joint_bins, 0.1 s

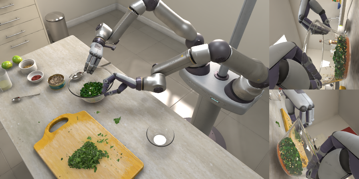R joints 29 32 93 -96 -51 18, 662 -379 98, 69 15 -71, 38 75 53, 0, tips 17 39 136, 23 53 136, 5 54 137, -12 57 134. L joints -37 60 82 -3 -39 -61, 689 -212 96, 89 -19 -41, -7 84 -54, 0, tips 16 -40 136, 23 -54 136, 6 -55 136, -12 -55 134. Camera 1040 409 831, -45 -53 -72, -76 65 0

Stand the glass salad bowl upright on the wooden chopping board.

125 126 122 123 130 138 0 128 128 128 128 128 128 128 128 128 128 128 128 129 124 125 126 134 130 0 128 128 128 128 128 128 128 128 128 128 128 128
